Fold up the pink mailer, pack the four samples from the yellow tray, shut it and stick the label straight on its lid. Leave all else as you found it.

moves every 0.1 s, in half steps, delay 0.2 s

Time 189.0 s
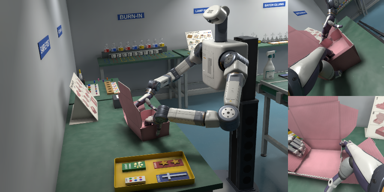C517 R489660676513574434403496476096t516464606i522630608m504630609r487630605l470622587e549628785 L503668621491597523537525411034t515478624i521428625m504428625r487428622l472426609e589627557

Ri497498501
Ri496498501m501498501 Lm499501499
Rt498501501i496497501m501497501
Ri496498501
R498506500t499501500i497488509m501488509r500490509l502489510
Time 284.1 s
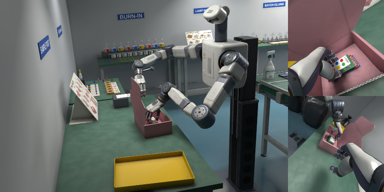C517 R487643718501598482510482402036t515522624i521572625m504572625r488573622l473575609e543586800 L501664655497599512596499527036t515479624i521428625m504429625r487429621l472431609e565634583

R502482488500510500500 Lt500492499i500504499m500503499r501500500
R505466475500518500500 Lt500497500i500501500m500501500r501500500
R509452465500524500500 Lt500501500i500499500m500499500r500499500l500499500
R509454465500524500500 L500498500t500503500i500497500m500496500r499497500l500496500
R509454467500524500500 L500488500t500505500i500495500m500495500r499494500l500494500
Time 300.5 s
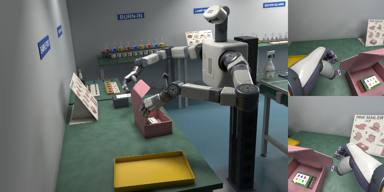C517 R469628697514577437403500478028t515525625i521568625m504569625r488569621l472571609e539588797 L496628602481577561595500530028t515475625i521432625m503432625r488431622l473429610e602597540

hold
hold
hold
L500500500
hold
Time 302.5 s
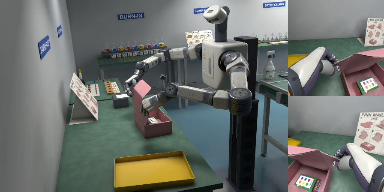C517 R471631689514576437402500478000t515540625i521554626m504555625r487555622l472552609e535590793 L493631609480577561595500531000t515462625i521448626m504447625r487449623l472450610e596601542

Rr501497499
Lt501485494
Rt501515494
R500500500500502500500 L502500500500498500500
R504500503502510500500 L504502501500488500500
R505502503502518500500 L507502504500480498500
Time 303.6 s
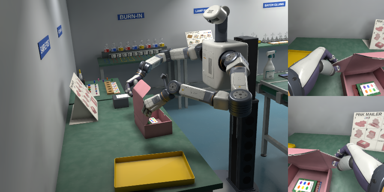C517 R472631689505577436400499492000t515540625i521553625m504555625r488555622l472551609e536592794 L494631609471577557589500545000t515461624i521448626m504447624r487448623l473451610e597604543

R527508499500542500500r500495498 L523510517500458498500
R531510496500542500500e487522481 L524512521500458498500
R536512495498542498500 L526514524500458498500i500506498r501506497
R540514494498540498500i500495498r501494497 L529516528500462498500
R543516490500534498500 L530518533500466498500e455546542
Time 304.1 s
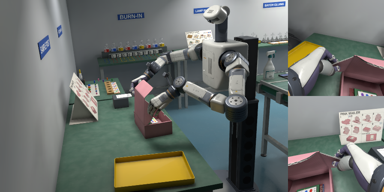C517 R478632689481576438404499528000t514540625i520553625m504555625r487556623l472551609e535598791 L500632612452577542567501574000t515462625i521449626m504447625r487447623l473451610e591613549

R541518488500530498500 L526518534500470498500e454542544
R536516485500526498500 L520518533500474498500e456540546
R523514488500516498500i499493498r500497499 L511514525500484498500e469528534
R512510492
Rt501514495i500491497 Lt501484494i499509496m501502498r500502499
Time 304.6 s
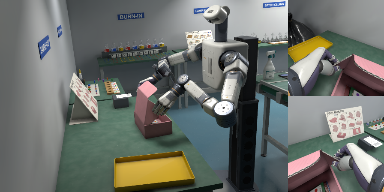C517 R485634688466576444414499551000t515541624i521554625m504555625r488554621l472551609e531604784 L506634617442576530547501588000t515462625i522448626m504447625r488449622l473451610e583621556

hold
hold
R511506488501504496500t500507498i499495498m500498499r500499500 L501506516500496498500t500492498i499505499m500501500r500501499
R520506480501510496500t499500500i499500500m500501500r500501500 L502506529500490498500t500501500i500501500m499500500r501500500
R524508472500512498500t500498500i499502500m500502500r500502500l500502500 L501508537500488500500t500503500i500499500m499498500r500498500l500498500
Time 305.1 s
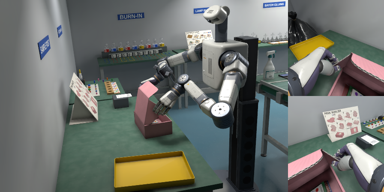C517 R486634687464576445416499554000t516541624i522555626m504555625r487553621l472551609e530605782 L506634619441576528544501590000t516461624i522447626m505447625r487450622l473451610e582623558

R520508469500510502500t500497500i500502500m500502500r500503500l500504500 L497508534498490502500t500504500i500498500m500497500r500496500l500496500
R518510469499508506500t500497500i500500499m500502500r500503500l500503500e482518458 L498508532496492507500i500499499
R518512473498504512500m500501500 L500510531496496511500
R518516483497502516500i500496499 L505514524495498515500i499503499
R520520492496498518500m500499500 L513520517494500517500t499500500i499505499
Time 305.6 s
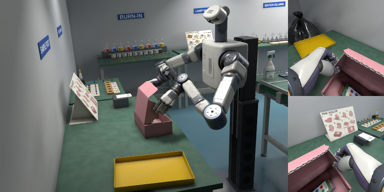C517 R490635683458574448421498562006t516538624i521561627m504558626r487556621l473554609e526610774 L507635625437575522535502594008t516465625i522441627m504444625r488447621l473447609e575628567

R523526498494498519500i499493499 L518526514494502521500i499507499
R526532501494498521500i499492498 L520532510493504523500i500508498
R526538501493498523500t499501499i499491497 L523536509493504523500i500509497e547532501
R524540503495496524500t499502499i500491497e538548514 L521538506493502523500t499498499i499510497e558542506
R521540506496496522500i500490497e549554518 L521540506494502521500i499510497e564542509
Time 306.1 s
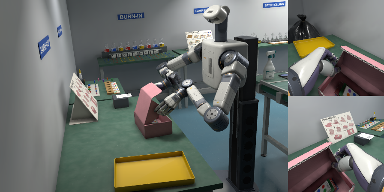C517 R494639682445564446424488564009t516536625i521563627m504557626r487557621l473554609e529615773 L510639628425564517532512594011t516467625i522439628m504444625r488446621l473447610e578632568

R519538508496496520500t499503499i500490497e552550517 L520538504492502519500t499497499i499510497e558532506
R514528503i500490497e535530511 L512528502496502511500t499497499i499510497e540520504
R508516500499498504500i500490497 L505514503t500496499i499510497
R503506496500498500500i500490497 Li499510497
Ri499489497 Li499510497
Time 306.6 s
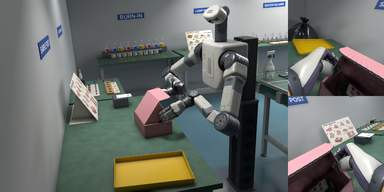C517 R498646684436551443426478564007t515537624i521561626m504557626r487557621l473554609e538626776 L514646628416552514529522593010t515467624i522441627m504444625r488446621l473447610e591640570

R503504495
Rt499488500i499502497m500513500r500513500l500517500 Lt500499500i499507498m500505500r500503500
R505504495t499473500i500515498m500519500r500520500l499524501e506508499 Li500505498
R505504497505490495500t499470499i500517497l499521500e514504513 Lm500505500
R504500501514480493500t500484500i500519498m500514500r500513500l500514499 Lt501495499i499507498m500499500r500503500l500503500
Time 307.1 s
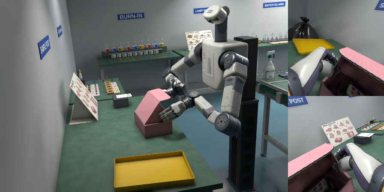C517 R498646684435551443427478564011t515535624i520560626m504560626r487560622l472558610e539626776 L514646628415551514529522593009t515467624i521442627m504445625r488447621l473447610e591640570

R501496506520472490500t501496500i500511501r500508500l501509499 Lt501490497i499510497m500499499
R500494508522468490500t501502500i501505502 Lt501486495i499512496m500501498
R500494508523466488500 L498502502498502500500
R500492510523466488500t500501500 Lt500488496i499513495r500501500
R500490512523468488500
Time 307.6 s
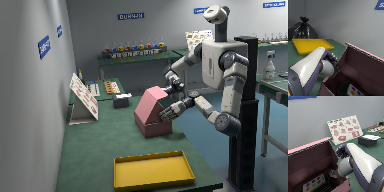C517 R499646684448561440416476549058t515510624i521583625m504582626r487582622l472585609e540621783 L514646629415551515529522593003t516463624i521443626m504448624r488451621l473449610e591641570

R500490512521468488500
R499490514521468488500 Li499513496
R499488514523466488500
R497488516522468490500
R497486516522468490500
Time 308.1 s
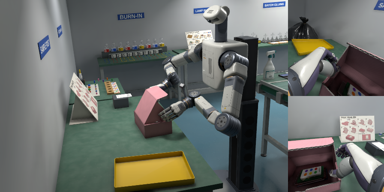C517 R500645687471576441404479520057t515511624i521583625m504582626r487582622l473585609e541607793 L514646628415551515530522593002t516463623i522443626m504449623r488452621l473450610e591640570

R496488518521468488500e504440521
R496484520521466488500
R495464513522470492500
R498430502525472497500
R500404488528474504500
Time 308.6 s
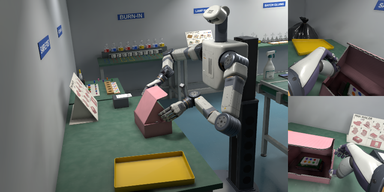C517 R501641691495588453402488487057t515511624i521583625m504582626r487582622l473585609e543591799 L514646628415551515529522593002t516463623i522443627m504449623r488452621l473450610e591641570

R504400478530474504500 Lt499490497
R507418465530474504500
R509442443528474504500e428456432
R513468417527474506500e415462405
R515490393528472504500e406468377 Lt496488496
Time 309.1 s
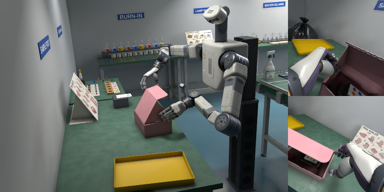C517 R501622689501596472406491466056t515511624i520582625m504582626r487582622l473585609e535581794 L514646628415551514529522593002t516463624i522443627m504449623r488452621l473450610e591641570

R518510377528472502500i502506501e409474362
R518520371528472502500i502508501 Lt499488495m500501500r500497500l500497500
R521528386522480504500i503504500 L498502498t502492497
R529540408507488507500i503503500
R531546439499496506500
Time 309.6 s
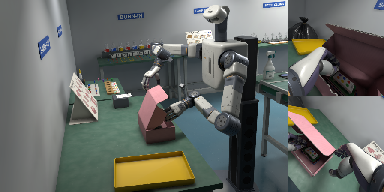C517 R504619667501600495416498446057t515511624i520582625m504582626r487582622l473585609e515573766 L514647629416552515530522593000t514458622i521449625m504449623r488451621l473449610e591640570

R518530469i502501501
hold
Lt501495499i499505498
Ri501500500 Lt500502501i499502499m500498501
Ri500500499 Lt500503501i500501500
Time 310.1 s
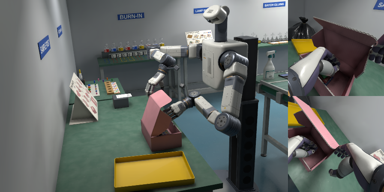C517 R509626654497600498419497441057t515511624i522584626m504582626r487582622l473585609e510576751 L514646629416552515530522593000t515458622i521449625m504450624r488449621l473447610e591640570

L502500500t500508501i500494501m500492502r499493501l498494501e505506503
Ri499500500 L502502500500502498500t500517501i501482501m500485501r500485501l498483501e514508503
L504500499496512491500t500523501i500471501m500475501r500475501l499476500e522500490
L505496497491524486500t500519500i500480499m500481500r501482500l501480499
Ri500499500 L505494495487530481500i499489499m500488500
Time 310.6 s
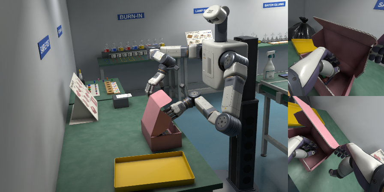C517 R509626653497600498419497441057t515511624i522583625m504582626r487582622l473585609e510577751 L514647629416552515530522593011t515467624i521442626m504441625r487442622l471439611e593641570

L504492493488532479500r500494499l501495499
L504492493488532479500
L506490491486534479500
L508490489486532479500
L509488487488532479500
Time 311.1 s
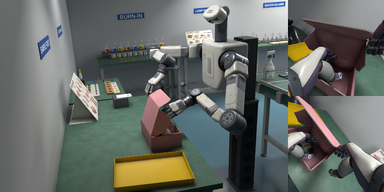C517 R509626654497600498419497441057t515511624i521583626m504582626r487582622l473585609e510577751 L516646628430566528554524581050t515486624i521421626m504421626r488421622l472419609e596633560

L507488487488532479500
L507488487488534479500
L505486485488532479500
Ri500499499 L507486485488532479500e507428463
L507484483486532479500
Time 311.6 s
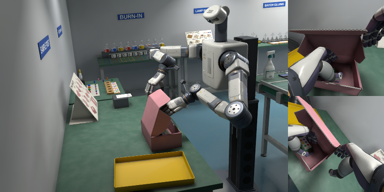C517 R509626654497600498419497441057t515511624i521582626m504582626r487582622l473585609e510577751 L518644626451580536577520560050t515486624i521421626m504421626r488420622l472418609e598619549

L504486482488534479500
Ri500501500 L492490478489536485500
L476494475489538494500
L467498471488540500500
L465498471489540502500
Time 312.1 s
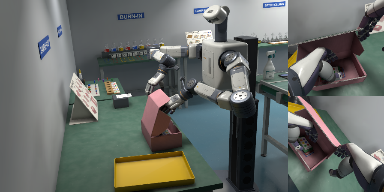C517 R509626654497600498419497441056t515511624i521582625m504582626r487582622l473585609e510577751 L520641622476590537593511535050t515486624i521421626m504421626r488420622l472418609e600603542

Ri500500501 L465498471489540502500
L467498473490540500500
Ri500500501 L467498473488540500500
L465498473487540502500
L464500474489542502500m500499500
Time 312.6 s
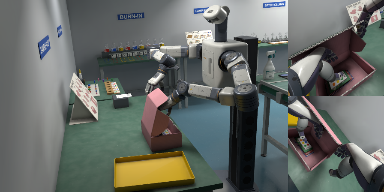C517 R509626654497600498419497441056t515511624i521582625m504582626r487582622l473585609e510577751 L513641615488593535599512501050t515486624i521421626m504421626r488420622l472418609e602596540

L464500478489542502500
L464502487489542504500r500499500
L465504491487542504500
Ri501501499 L465506499489540506500
L463506503489540506500
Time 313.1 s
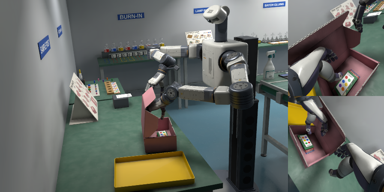C517 R509626653497600498419497441056t515511624i521582626m504582626r487582622l473585609e510577751 L505640609498596528594512467050t515486624i521421626m504421626r487421622l472418609e596593540

L464508509490540508500
L465510513488542508500r500498500
L466512516488542508500
L464512517490540510500e445512528
Ri500499500 L462512519490540510500e445508530
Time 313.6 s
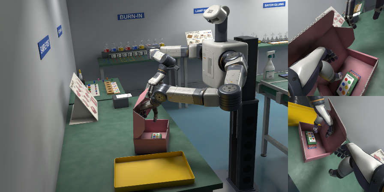C517 R509626653497600498419497441057t515511624i521583625m504582626r487582622l473585609e510577751 L496642610501598520576512436051t515486624i521421626m504421626r488420622l472418609e585597545

L463514521490540510500
L462516529490540508500r500501500l500499500
L460522539490538508500
L457530563493530507500
L456538587495520505500
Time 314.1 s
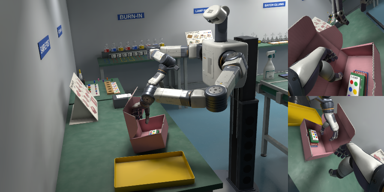C517 R509626653497600498419497441056t515511624i521582625m504582626r487582622l473585609e510577751 L487645614499599512550511414051t515486624i521421626m504421626r488419622l473419609e571600553

L461546604
L465550605e444520566
L473562603
L483570593
L501558566i501498500
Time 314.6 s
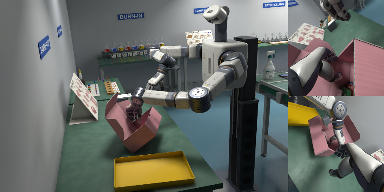C517 R509626654497600498419497441056t515511624i521582625m504582626r487582622l473585609e510577751 L477654634497600509536509407049t515486624i520424625m504421626r488420622l473418609e556605568

L512532531
L518518510
Lr500497500
Lm500496501
Lr500497501
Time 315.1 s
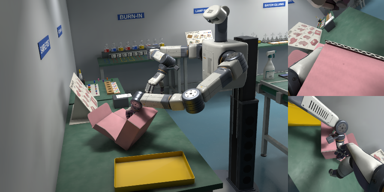C517 R509626653497600498419497441056t515511624i521582625m504582626r487582622l473585609e510577751 L476663647497600508535509407049t515486624i521421625m504423625r488422621l473418609e551609576

Lm500495501
R503502505500498502500t500505500i500495500m500494499r500495500l500496500 L504510499m500494501
R516510513498490502500 L502504500500500500500r500496501
R528518524497480504500t500505500i500495500m500495499r500495500l500496500 L500498500m501494502
R534520531495476503500t500504500i500496500m500497500r500496500l500496500e514510552 L502496498503500505500m501494502
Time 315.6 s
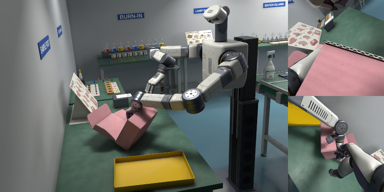C517 R509626654497600498419496441054t515512624i521581625m504581626r487581622l473584609e510577751 L477664647497600508536508407049t515486624i521421625m504423624r487421621l473418609e551609576

R534520533495476503500t500499500i499500500m500501500l500496500 L507494497506498511500m501494502
R534520531495476503500t500504500i499498500m500499500 L511494494507498516500m500495501
R535522529497476504500t500501500i500500501m501500500 L514494493509500518500
R535522529497476504500t500506499i500497500m500498500 L516492491510500522500
R531518529497478504500t500501500i500499500m500500501 L518492491511500525500r500500499
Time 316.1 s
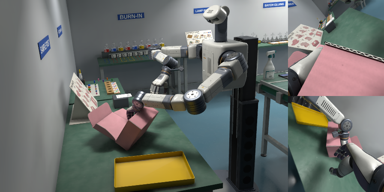C517 R516630660495600494431492428045t515517624i521576625m504576625r487575622l473577609e513580762 L477662647493599510535512407051t515486624i521421625m505420626r488418622l473418609e553610574

R519510516498486502500t500506499i500497499m500498500 L518494489511498525500m499496501
Rt500499500i500501500m500499500 L518494489511498525500r500501500
R500502500 L518496489511498525500r500502500e543512468
Rt500497501 L518496489511500525500
L518498489511500525500
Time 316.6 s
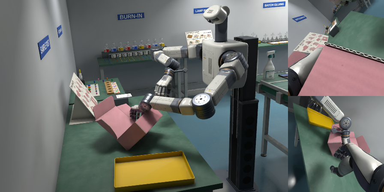C517 R522634665493599491443489419037t515522624i521573625m504574625r487575622l473577609e517582770 L480660646475595517532525408051t515486624i521421625m504420626r488418621l473418609e563614566

L518498489511500525500m500497500
L516500491510500520500
L512500492507500516500m500498500
L505502495504498509500
hold
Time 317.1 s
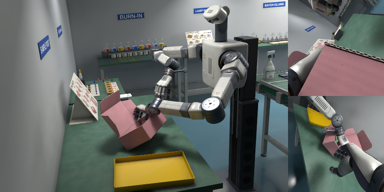C517 R522634665494599491442489419040t515519624i521575625m504574625r487575622l473577609e517583770 L484659644457587525525538411051t515486624i521421625m504419625r488420621l473418609e572617560

hold
L505502495505500507500m500499501
L512500492506500511500
L521498488507500514500
L523496486505500513500
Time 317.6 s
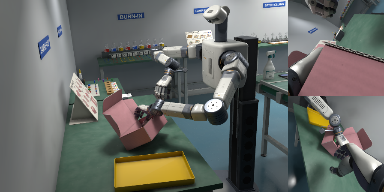C517 R522634665494599491442489419040t515519625i521575625m504574625r487575622l473577609e517582770 L485659644453584527523541412051t515486624i521421625m504420625r488420621l473418609e575619559

L527496487504498511500m500500501
L527494487503498507500
L527494487503500505500m499501500
L525494489
L524496491500500498500
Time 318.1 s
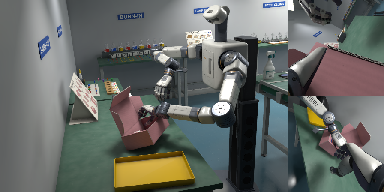C517 R522634665494599491442489419040t515519625i521575625m504574625r487575622l473577609e517582770 L490658642445578530519547414051t515486624i521421625m504419626r488420621l473418609e583621556

L522496490499500496500m500500499
R500500500 L520496490497500493500
L518498491497500493500
L516498493495500493500m501499500
L513498495495500493500m501500500
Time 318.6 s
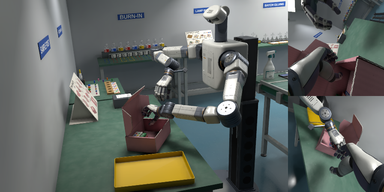C517 R522634665494599491442489419040t515519625i521575625m504574625r487575622l473577609e517582770 L496656639446579530520547414051t515486624i521421625m503421625r488420621l473418609e588619553

L513496495496500491500
L520492492496500489500e501474486
L530460484495500483500e503452476
L540428471493498476500
L541416449491494472500
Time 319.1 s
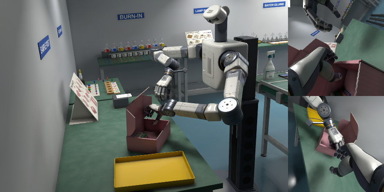C517 R522634665494599491442489419040t515519625i521575625m504574625r487575622l473577609e517582770 L500656637451583527523542412051t515486624i521421625m504421625r488420621l473418609e589615550

L537428428491490472500
L527446407493486474500
L521462396493484476500
L525474397494476480500
L536480403493470484500
